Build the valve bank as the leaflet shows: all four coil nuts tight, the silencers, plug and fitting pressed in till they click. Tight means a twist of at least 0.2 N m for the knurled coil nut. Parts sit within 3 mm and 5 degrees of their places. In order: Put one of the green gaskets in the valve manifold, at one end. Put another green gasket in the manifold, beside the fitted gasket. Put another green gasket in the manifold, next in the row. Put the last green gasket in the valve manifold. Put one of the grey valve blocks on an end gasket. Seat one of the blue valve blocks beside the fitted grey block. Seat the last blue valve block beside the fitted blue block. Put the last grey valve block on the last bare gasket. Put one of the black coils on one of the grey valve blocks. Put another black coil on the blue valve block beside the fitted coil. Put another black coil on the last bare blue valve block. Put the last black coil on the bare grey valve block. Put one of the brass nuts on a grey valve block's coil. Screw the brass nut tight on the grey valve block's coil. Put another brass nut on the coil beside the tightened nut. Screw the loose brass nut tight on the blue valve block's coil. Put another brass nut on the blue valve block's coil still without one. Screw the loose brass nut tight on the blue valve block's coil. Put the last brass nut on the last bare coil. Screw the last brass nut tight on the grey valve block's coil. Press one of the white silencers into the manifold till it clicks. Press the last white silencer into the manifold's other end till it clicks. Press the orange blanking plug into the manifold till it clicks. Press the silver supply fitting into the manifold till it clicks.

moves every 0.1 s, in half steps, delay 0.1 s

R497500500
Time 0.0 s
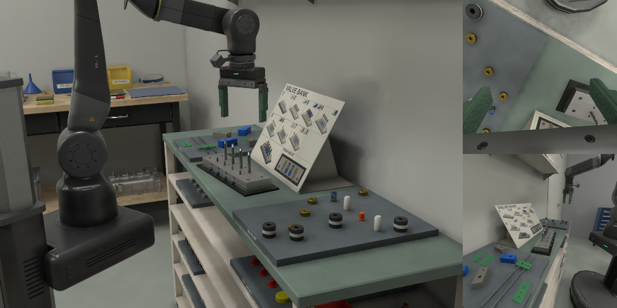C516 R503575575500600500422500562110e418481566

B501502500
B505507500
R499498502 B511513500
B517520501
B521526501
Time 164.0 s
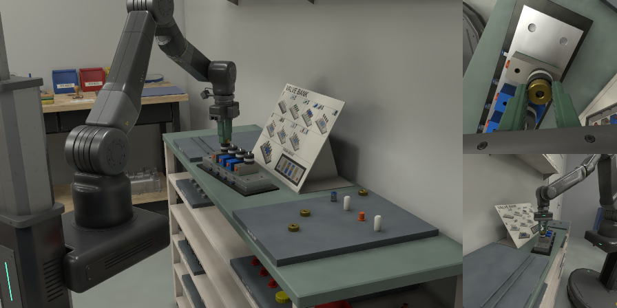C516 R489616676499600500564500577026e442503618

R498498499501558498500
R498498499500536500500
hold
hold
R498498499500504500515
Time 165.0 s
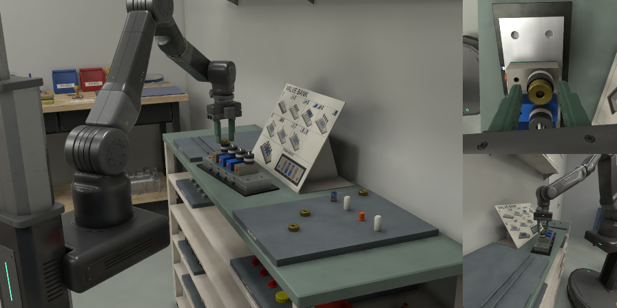C516 R489616676500600500586500551039e442503618

R510446475500492500500
R523454446500480500500
R536478418500470500500
R543498406500466500500
R543510403500464500500
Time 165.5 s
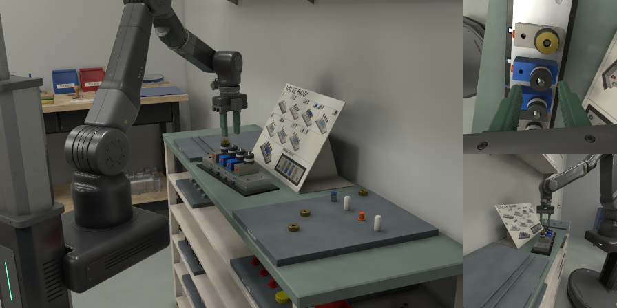C516 R495607663500600500576500565039e442497608

R543516403500462500500
R543514403500462500500
R544514402500464500500
R544516402498464499500
R543514403498464499500
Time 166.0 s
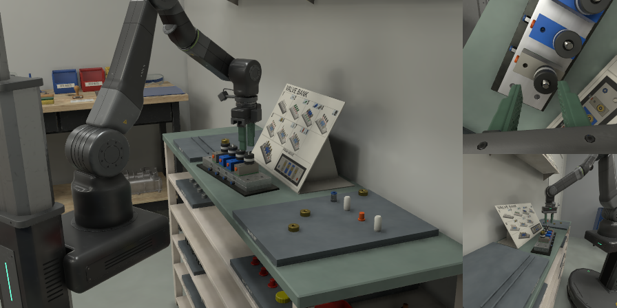C516 R508612636499600501548499588039e448493597

R543514403498464499500
R541514402498464499500
R541516402500462500500
R543516403500462500500
R543514403498464499500
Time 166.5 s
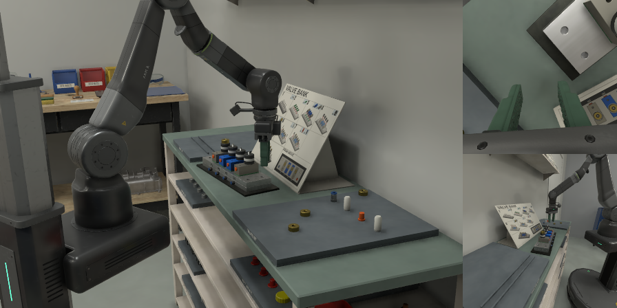C516 R520616608499600501514499599039e456493587

R543514403498464499500
R541514405498464499500
R541514405498464499500
R541514405498462499500
R540516406500464500500
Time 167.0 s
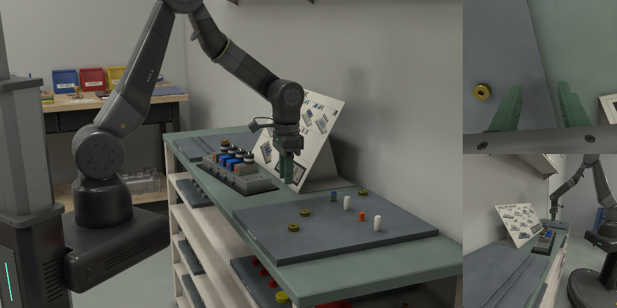C516 R532621582500600500479500598039e466496577

R538518412500468500500
R530520429498472499500
R520522450498480499500
R510514475500490497500
hold
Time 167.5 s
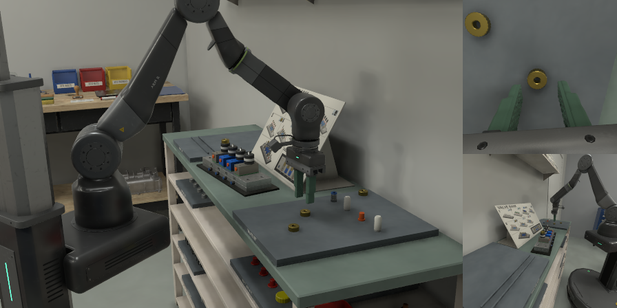C516 R541627562499600501455499589039e477501568

hold
R497498500
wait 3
R496498502
hold
hold
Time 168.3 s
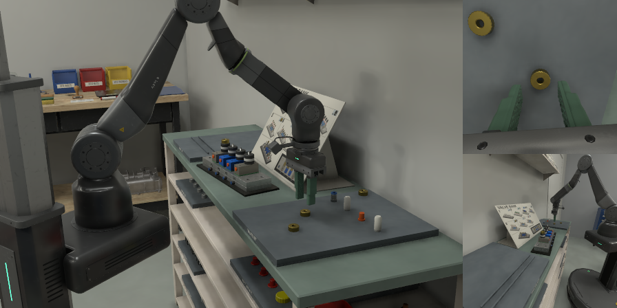C516 R541627562500600500455500589039e477501568

hold
R500518500
R500538500499498502500
R499542502
R499534502
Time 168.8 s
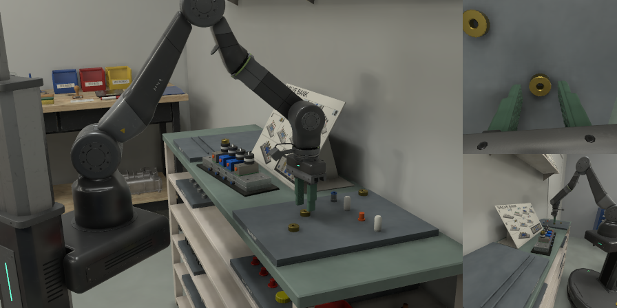C516 R541632562499600500454500589039e480504569

R497518500
hold
hold
R497498500500500500461
hold
hold
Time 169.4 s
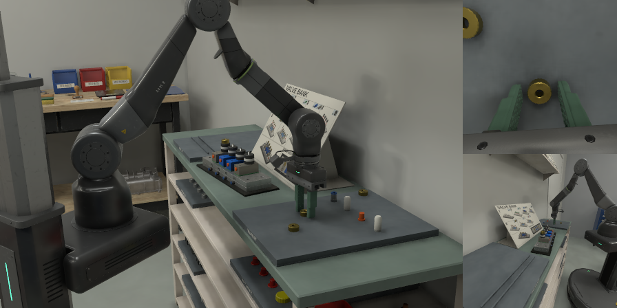C516 R542636562499600500454500589039e483506569

hold
hold
hold
R496496502
R485482519501490498500
R472466541501478498500
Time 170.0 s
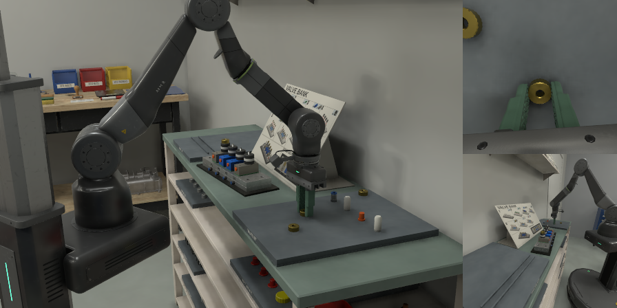C516 R541635563499600500453500588024e482506569

R457462563500466500500
R448466576500456500500
R445470584500452500500
R445470584500452500500
R445470584500452500500
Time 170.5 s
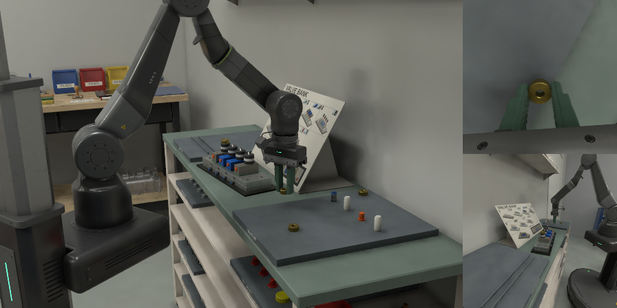C516 R529626583500600500423501564024e470498577

R445470584502452501500
R443470586502454501500
R443470586500454500500
R443470586500452500500
R445472584502452501500
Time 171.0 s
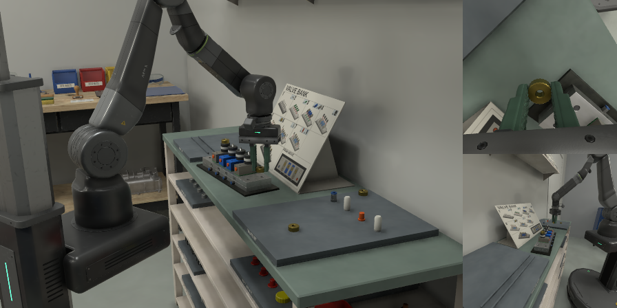C516 R514618607501600499403501523024e455492585

R448472586502452501500
R451474589500452500500
R457478591500452500500
R463482596502450501500
R472488598502450501500
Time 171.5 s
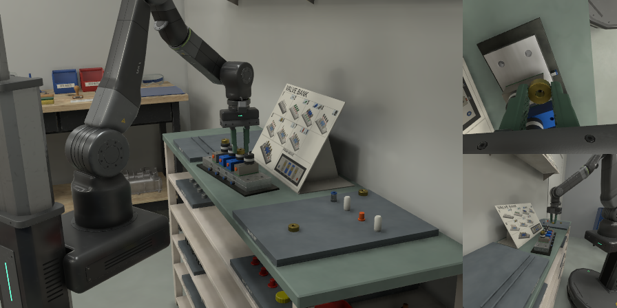C516 R500612632501600499403500476024e444490592

R479492602502452501500
R486498600500454500500
R488502594500456500500
R491508575502466501500
R494514555503476500500
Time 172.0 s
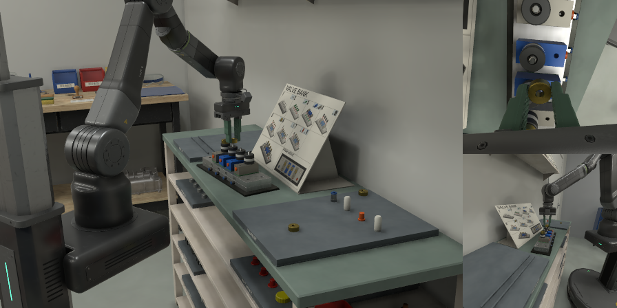C516 R496611659500600499423500437024e443496606

R497510526501486498500
R498502506
hold
hold
hold
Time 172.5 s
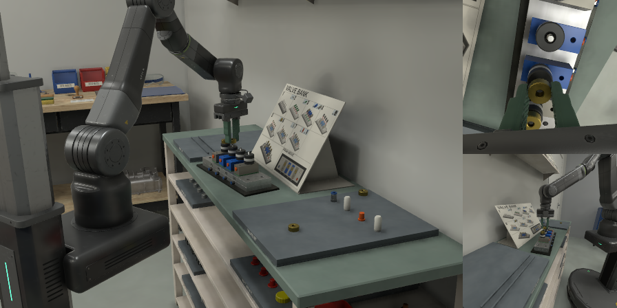C516 R495613664501600499428500430024e444499611

hold
R503498497
hold
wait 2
R498502496
R498506496
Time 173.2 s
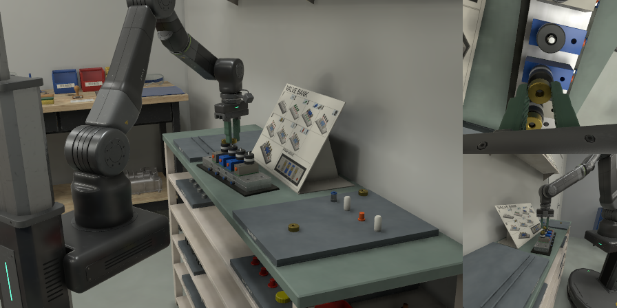C516 R496613664501600499428500430024e444499611

R498510499
R498510499500508500500
R498506499500546500500
R500500497500588500500
R500500497500606500500
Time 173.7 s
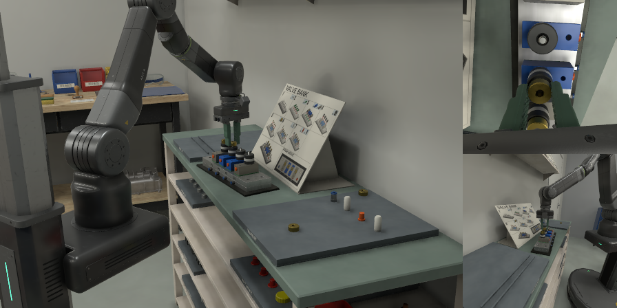C516 R495615664501600499413500450024e445499611

R500500497500610500500
R500500497500610500500
R500500497500610500500
R500500497500610500500
R500500497500610500500
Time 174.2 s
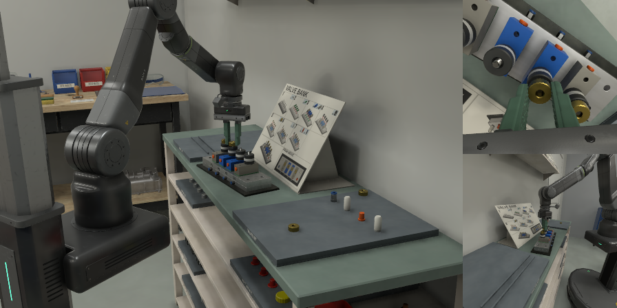C516 R496615664500600499414500551024e445500612

R500500497500610500500
R500500497500610500500
R500500497500610500500
R500500497500610500500
R500500497500610500500
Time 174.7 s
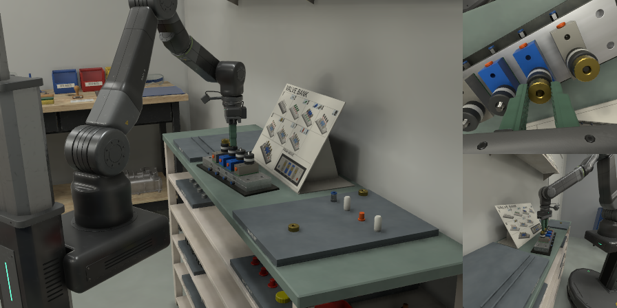C516 R496615664499600500503500600024e445500611

R500500497498610499500
R500500497498610499500
R500500497500610500500
R500500497500610500500
R500500497500610500500
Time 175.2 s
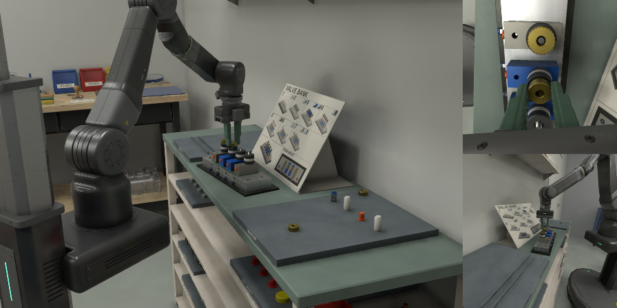C516 R496615664499600501589500546024e445499611

R500500497500610500500
R500500497500602500500
R500500497500562500500
R500500497500522500500
hold
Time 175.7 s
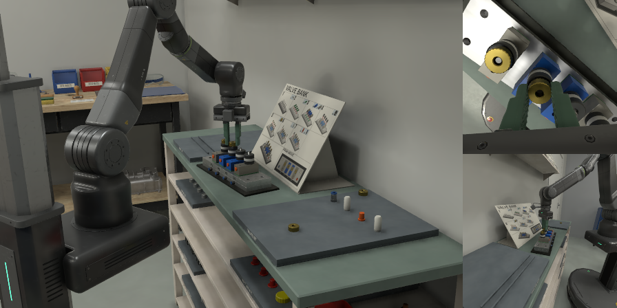C516 R495615664500600501595500468024e445499611

hold
R500500497500498500512
hold
hold
hold
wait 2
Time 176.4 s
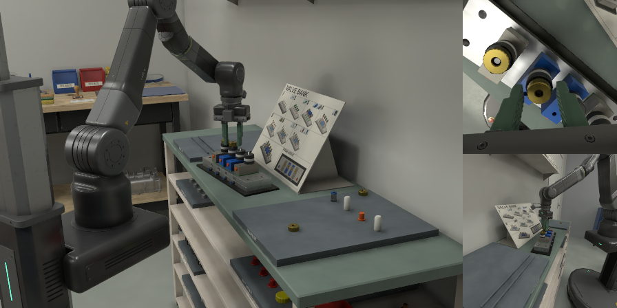C516 R496616664500600501595500467036e445499611

R498498499500492500500
R498498499500454500500
R498500499500412500500
R498500499500394500500
R498498499501392498500
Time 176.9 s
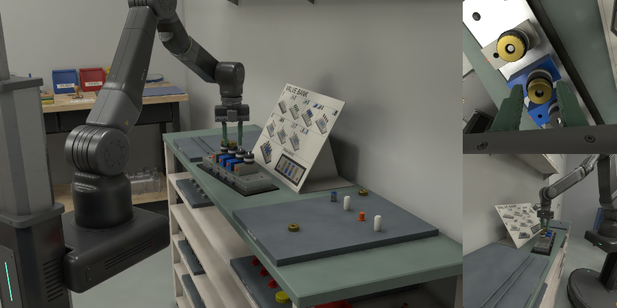C516 R496616664500600501599500513036e445499611

R498498499501392498500
R498498499498392499500
R500498500498392499500
R498498499500392500500
R500498497500392500500
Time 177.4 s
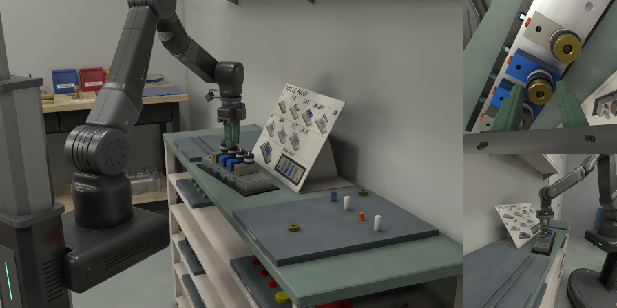C516 R495616664500600500539500592036e445499611

R500498497500392500500
R498500499500392500500
R498500499500392500500
R500498497500392500500
R500498497500392500500
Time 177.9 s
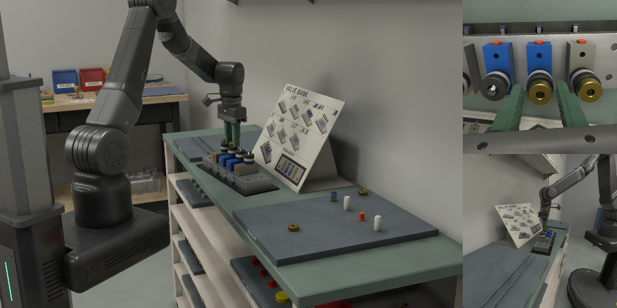C516 R495616664500600500440500580036e445499611

R498498499500392500500
R498498499500390500500
R500498500500390500500
R500500500500392500500
R498500499501392498500
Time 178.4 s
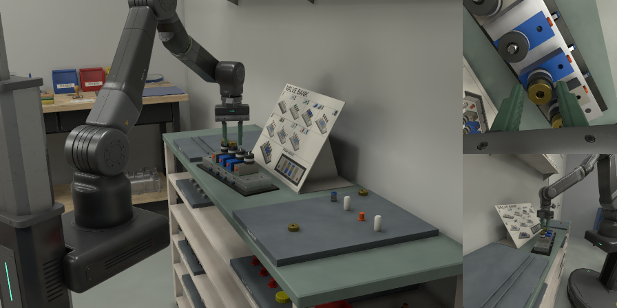C516 R496615664499600500401499488036e445500611

R500498497501392498500
R500498497500392500500
R498498499500392500500
R498498499500392500500
R498498499500392500500
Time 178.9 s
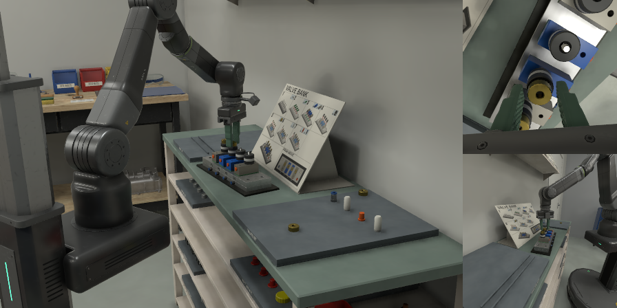C516 R496616664500600500461500408036e445500611

R498500499500392500500
R498500499500400500500
R500498497501438498500
R501498498501478498500
hold
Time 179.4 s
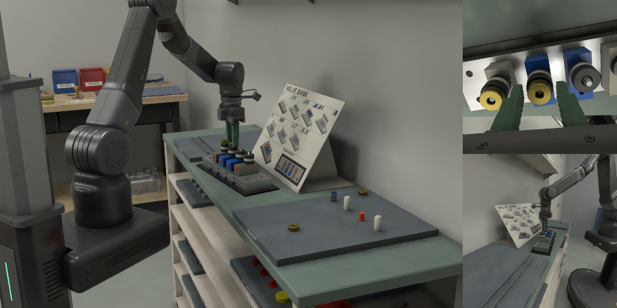C516 R496616664500600500539500408036e445500611

hold
R498498499500502500464
hold
hold
hold
hold
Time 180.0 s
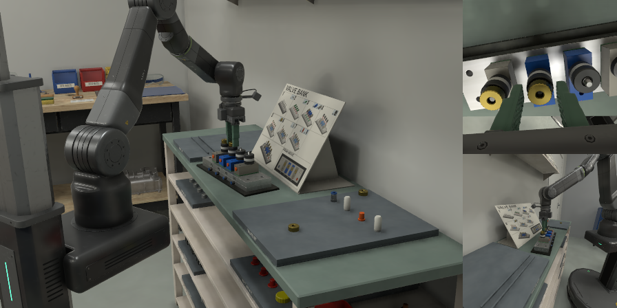C516 R496616664500600500539500408036e445500611

hold
R500498497500508500500
R500498497500546500500
R500498497500588500500
R498500499500604500500
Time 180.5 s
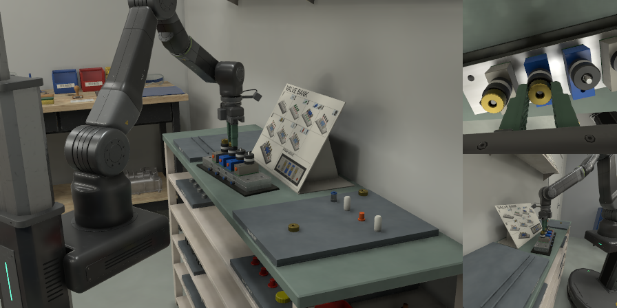C516 R496616664500600500524500403024e445500611

R498500499500608500500
R498500499500608500500
R498500499500608500500
R498500499500610500500
R498498499500610500500
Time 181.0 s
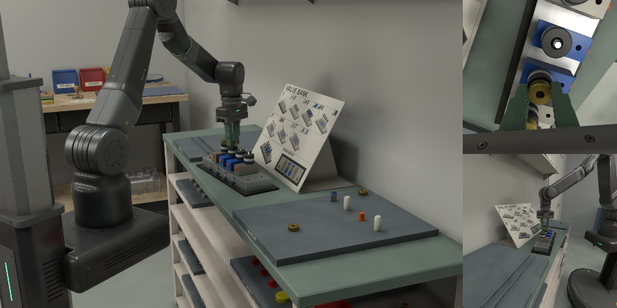C516 R496616664500600500429500430024e445500611

R498498499500608500500
R498498499500608500500
R498498499500608500500
R500498500500608500500
R500500500500610500500
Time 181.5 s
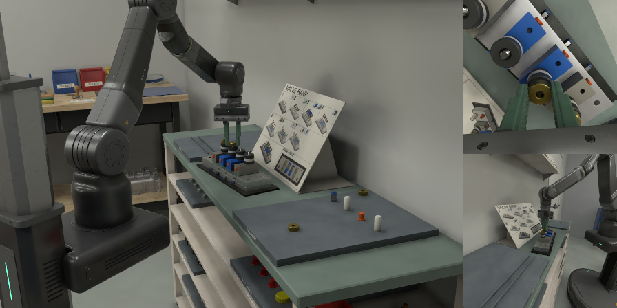C516 R495616664500600500404500526024e445500611

R500500500500610500500
R500500500498608499500
R501500498498608499500
R501500498500608500500
R501500498500608500500
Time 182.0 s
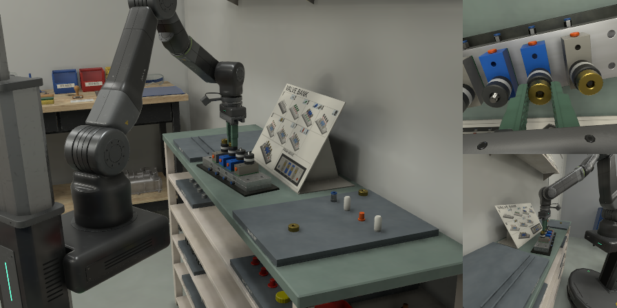C516 R495616664500600500475500597024e445500612

R501498498500608500500
R501498498500610500500
R501498498498610499500
R500498497498608499500
R500498497500608500500
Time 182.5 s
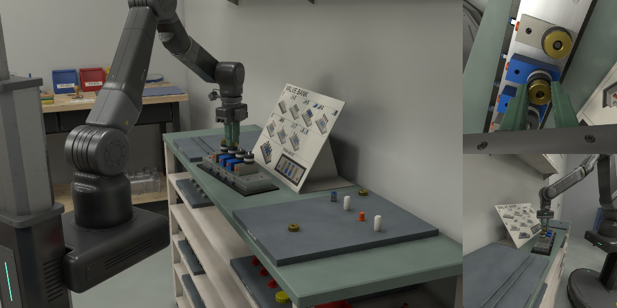C516 R495616664500600500572500570024e445500611

R500498497500608500500
R500498497500608500500
R500498497500602500500
R500498497500564500500
hold
